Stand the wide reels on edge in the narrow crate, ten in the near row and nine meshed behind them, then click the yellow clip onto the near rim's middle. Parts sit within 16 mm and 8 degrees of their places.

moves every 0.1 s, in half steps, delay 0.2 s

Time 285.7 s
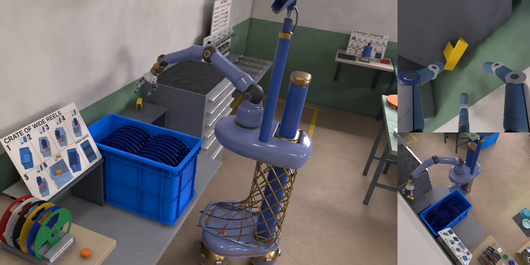C528 R430719784448585508415448495084t500450647i543525647m457525647e531639743

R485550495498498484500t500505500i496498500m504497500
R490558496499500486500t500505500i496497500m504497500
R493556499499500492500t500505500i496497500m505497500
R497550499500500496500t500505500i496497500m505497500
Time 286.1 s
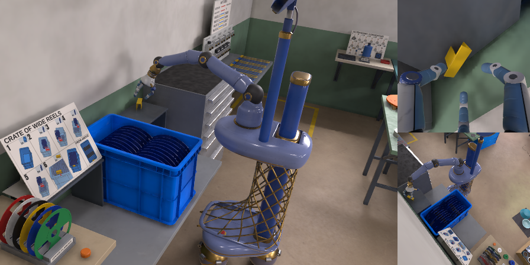C528 R428727784456590506410456495075t500455647i539523647m460523647e525650742

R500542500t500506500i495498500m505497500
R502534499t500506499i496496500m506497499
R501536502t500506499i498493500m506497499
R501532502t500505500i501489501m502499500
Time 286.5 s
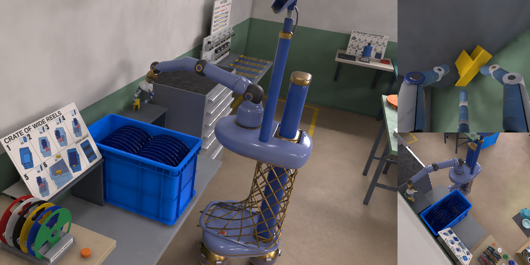C528 R427736783459591505409459495065t500461647i535526646m466520647e521659741

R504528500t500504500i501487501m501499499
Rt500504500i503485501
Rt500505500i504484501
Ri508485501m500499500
